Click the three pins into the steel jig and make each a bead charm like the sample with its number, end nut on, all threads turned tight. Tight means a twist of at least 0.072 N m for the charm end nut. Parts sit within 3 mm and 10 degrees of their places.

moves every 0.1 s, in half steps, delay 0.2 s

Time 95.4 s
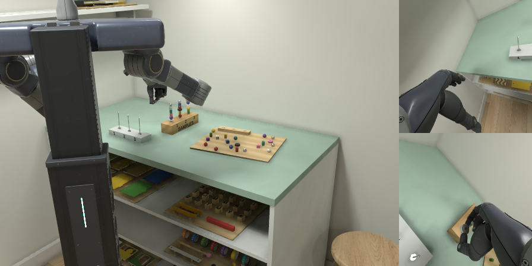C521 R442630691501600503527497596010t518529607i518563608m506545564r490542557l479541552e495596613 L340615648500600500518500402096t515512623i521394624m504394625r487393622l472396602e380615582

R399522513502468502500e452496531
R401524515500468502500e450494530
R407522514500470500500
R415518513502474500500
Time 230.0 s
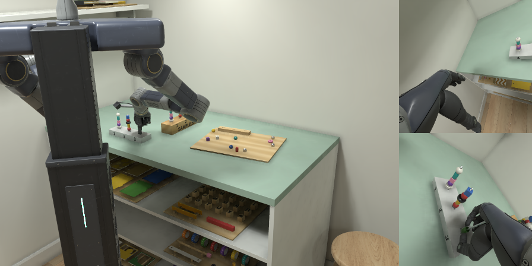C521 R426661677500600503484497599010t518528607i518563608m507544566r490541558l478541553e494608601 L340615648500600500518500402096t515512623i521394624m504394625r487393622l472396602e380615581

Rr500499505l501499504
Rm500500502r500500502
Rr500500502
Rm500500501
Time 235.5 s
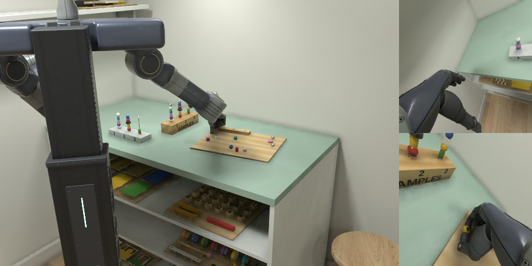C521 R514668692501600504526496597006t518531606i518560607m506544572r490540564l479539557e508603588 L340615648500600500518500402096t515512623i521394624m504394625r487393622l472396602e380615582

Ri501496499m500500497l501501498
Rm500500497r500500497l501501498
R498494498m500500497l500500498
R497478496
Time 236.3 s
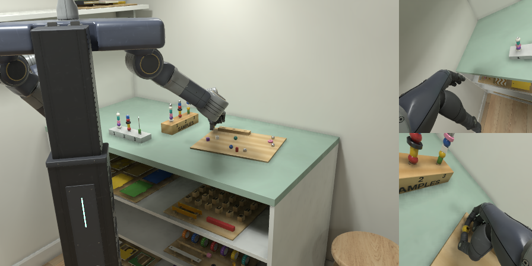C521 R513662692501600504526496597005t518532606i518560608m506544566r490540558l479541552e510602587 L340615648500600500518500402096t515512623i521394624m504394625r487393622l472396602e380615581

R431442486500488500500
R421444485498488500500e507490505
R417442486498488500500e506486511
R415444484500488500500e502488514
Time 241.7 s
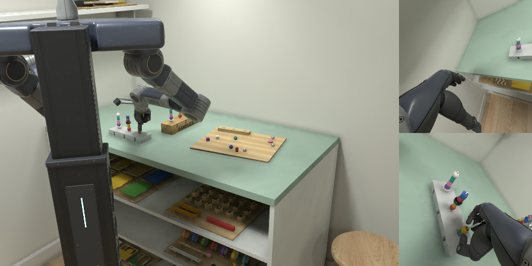C521 R426657677500600503484497599014t517526606i517568607m506544574r490541563l479539558e495608601 L340615648500600500518500402096t515512623i521394624m504394625r487393622l472396602e380615582

R500494498
R500478498r500499501
R500456498r500499501
R498434498e509474523
R500422498e512466527
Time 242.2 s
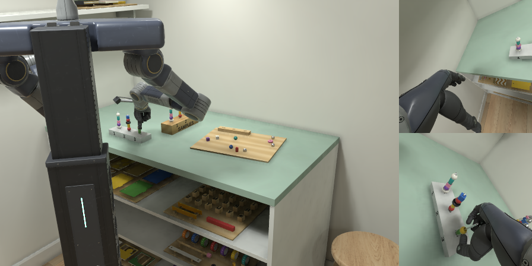C521 R427653677500600503484497599014t517526606i517568607m506544574r490541565l478539559e495607602 L340615648500600500518500402096t515512623i521394624m504394625r487393622l472396602e380615582

R510432497t500503499i500498499m500500499r500500499
R519452495t499500500i500500501m500499500r500500501
R540476494t500502500i500498500m500500499r500500499
R560496495t500503499i500497499m500500497r500500497l501501498
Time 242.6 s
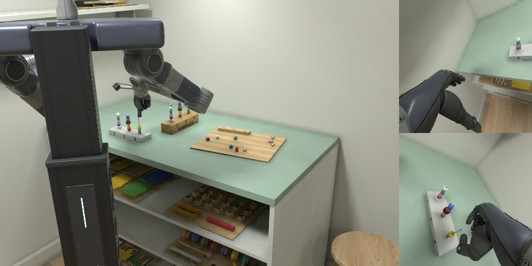C521 R428639677499600503484497599013t517528606i517567607m506544574r490540565l478539559e497601605 L340615648500600500518500402096t515512623i521394624m504394625r487393622l472396602e380615581

R578508493500498500500t500499500i500499500m500500501r500500501l501500501e543496449
R592516490t500499501r500500502e547494438
R600520489500498500500m500500502r500500502e543496433
R600522491e537494434
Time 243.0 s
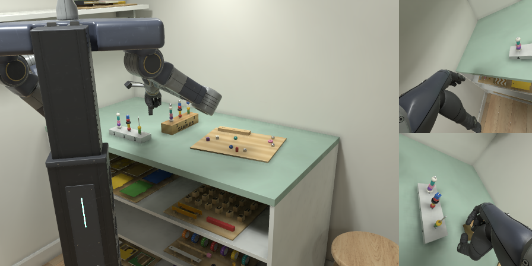C521 R443638676500600503483497599011t517528606i517566607m506543573r490540565l479539559e505600598 L340615648500600500518500402096t515512623i521394624m504394625r487393622l472396602e380615581

R600520491500498500500
R600520491
R600522491
R600522489500498498500e522480456
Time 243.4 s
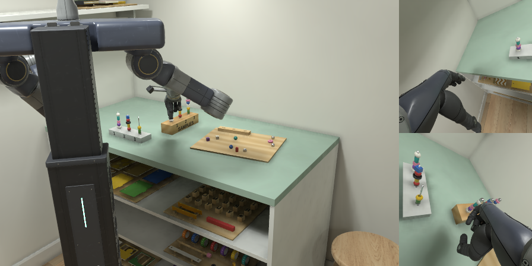C521 R466643674499600503482496598012t517528607i517566608m506543574r490540566l479539560e513599583 L340615648500600500518500402096t515512623i521394624m504394625r487393622l472396602e380615582

R600522489e521478463
R600520491500498500500e516482469
R600520491e510488474
R600520491e506492483
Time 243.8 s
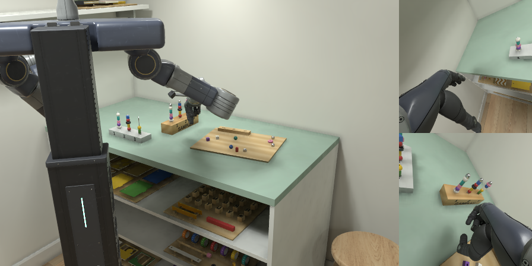C521 R488649672500600503481497598012t517528607i517566608m506543574r490540566l479539560e518596572 L340615648500600500518500402096t515512623i521394624m504394625r487393622l472396602e380615582

R592520490e502496490
R584518492500498500500e501498496
R566512494
R544508494
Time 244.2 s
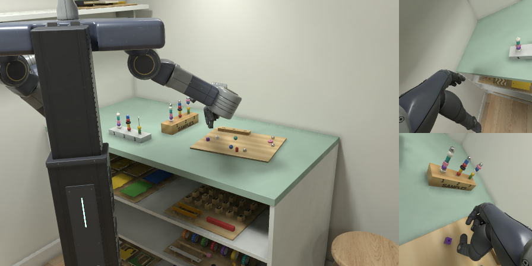C521 R510654671499600503480497598012t517528607i517566608m506543574r490540566l479539560e520594567 L340615648500600500518500402096t515512623i521394624m504394625r487393622l472396602e380615582

R519504495
hold
hold
R496512499
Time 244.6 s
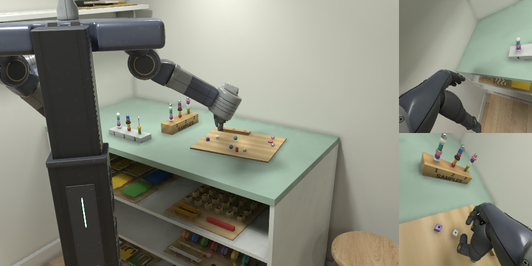C521 R518656670499600503480497598012t517528607i517566608m506543574r490540566l479539560e520594567 L340615648500600500518500402096t515512623i521394624m504394625r487393622l472396602e380615582

R493528497
R493542497
R495546497e487518508
R497538496502500498500e491512507
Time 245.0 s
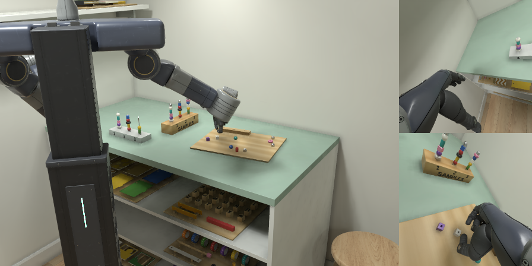C521 R518660670499600503480497598012t517528607i517566608m506543574r490540566l479539560e519596567 L340615648500600500518500402096t515512623i521394624m504394625r487393622l472396602e380615582

R498526498
R498512498
hold
R500498498500500500500
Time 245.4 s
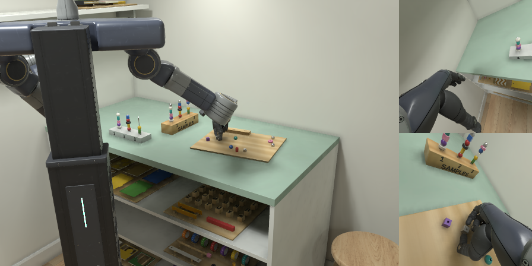C521 R517668670500600503479497598012t517528607i517566608m506543574r490540566l479539560e516599568 L340615648500600500518500402096t515512623i521394624m504394625r487393622l472396602e380615581

Rt500505500i500496500
Ri501495500
Ri501495500
Ri501495500
Rt500501500i500495500
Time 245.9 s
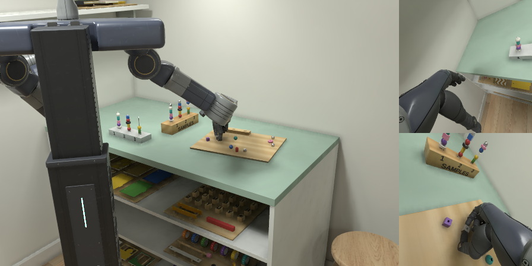C521 R517668670500600503479497598006t517532607i518562608m506543574r490540566l479539560e516599569 L340615648500600500518500402096t515512623i521394624m504394625r487393622l472396602e380615581

Rt500502500i500497500
Rt501500499i500499499r500500499l500501499
Rt501502497i501497497m500500497r500500497l500500498
Rl500500497
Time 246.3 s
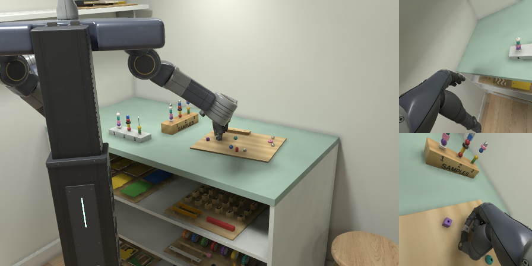C521 R517668670500600503479497598004t517533607i518559609m506543574r490540566l479539560e516599569 L340615648500600500518500402096t515512623i521394624m504394625r487393622l472396602e380615582

Rt500504498i500496498m500500497r500500497l501500497
Rt500503499m500500497r500500497
Ri501496499m500500497r500500497l501501498
Rm500500497r500500497l500500498
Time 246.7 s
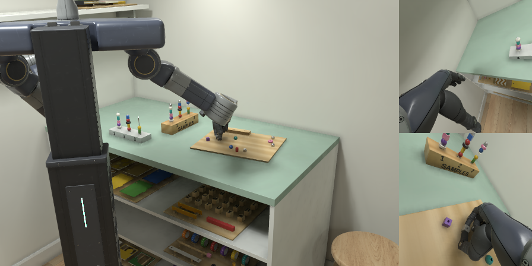C521 R517668670500600503479497598003t518533606i518559607m506543571r490540563l479539557e516599569 L340615648500600500518500402096t515512623i521394624m504394625r487393622l472396602e380615582

R498494498m500500497r500500497l500500498
R498478498
R493460497m500501498r500501498l500501499
R484450498
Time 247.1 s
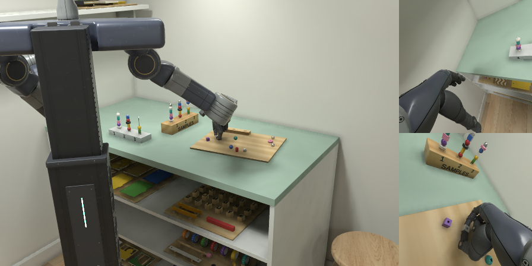C521 R517667670500600503479497598003t518533606i519559608m506543567r490540559l479539554e516599569 L340615648500600500518500402096t515512623i521394624m504394625r487393622l472396602e380615582

R470450500
R448460504m500500499r499501499l500501499e512482500
R430470504500502500500
R416472504
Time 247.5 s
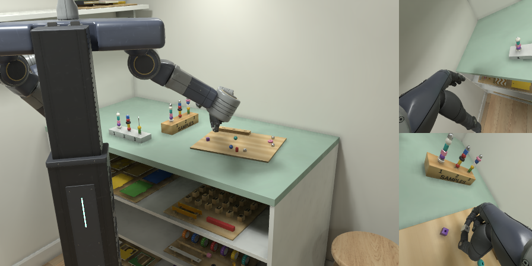C521 R512657671500600504480497598003t518533606i519559608m506544565r490541558l479540553e518596567 L340615648500600500518500402096t515512623i521394624m504394625r487393622l472396602e380615582

R406472506
R402474506
R402474506500502500500e491508532
R402472506e489508538
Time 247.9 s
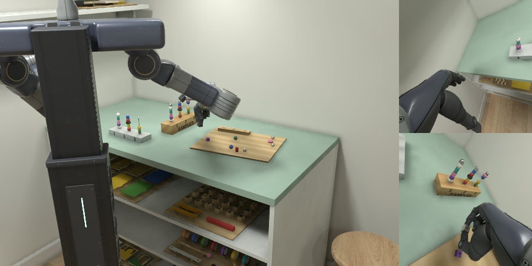C521 R493652672500600504480497598003t518533606i519559608m506544565r490542557l478541552e519595569 L340615648500600500518500402096t515512623i521394624m504394625r487393622l472396602e380615582

R404474506500502502500e484510543
R404474506e481512549
R402472506500502500500
R402472506
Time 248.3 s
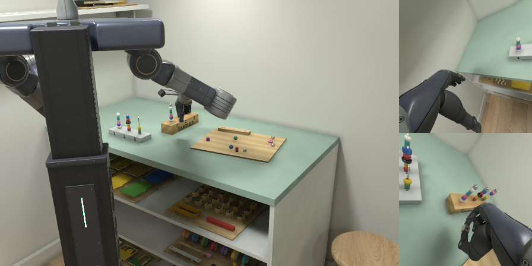C521 R472646674499600504482496598003t518533606i519559608m506544565r490542557l478541552e516597577 L340615648500600500518500402096t515512623i521394624m504394625r487393622l472396602e380615582

R402474506
R404476506e466502568
R406476504500502500500e462496570
R416482504e460498560
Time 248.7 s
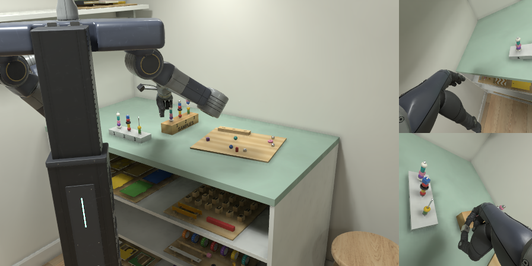C521 R450641676500600503483497598003t518533606i519559608m506544565r490542557l478541552e510600589 L340615648500600500518500402096t515512623i521394624m504394625r487393622l472396602e380615582

R430490504e463500550
R448500502
R462506500
R480504499
